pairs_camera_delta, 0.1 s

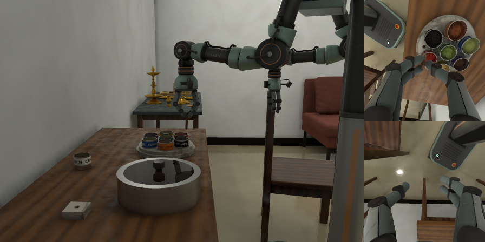R 435 -60 1527, 1 98 21, 3 21 -98, 61, tips 0 -40 145, 12 39 146, -12 39 147. L 17 -29 1215, 1 98 21, -99 4 -14, 3, tips 0 10 145, 12 -10 147, -12 -10 146. Base. Camera 373, -1 -98 -21

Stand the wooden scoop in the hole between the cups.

R: position x=+0 y=+0 z=+0 grip=+1 thumb thumb_x=+0 thumb_y=-1 thumb_z=+0 index index_x=+0 index_y=+1 index_z=+0 middle middle_x=+0 middle_y=+0 middle_z=+0 | L: position x=+1 y=+3 z=-1 rotation rx=+0.0 ry=+2.5 rz=+0.5 grip=-3 thumb thumb_x=+0 thumb_y=-6 thumb_z=-3 index index_x=+0 index_y=+5 index_z=-2 middle middle_x=+0 middle_y=+5 middle_z=-2 | base forward=+0 left=+0 turn_left=+0.0
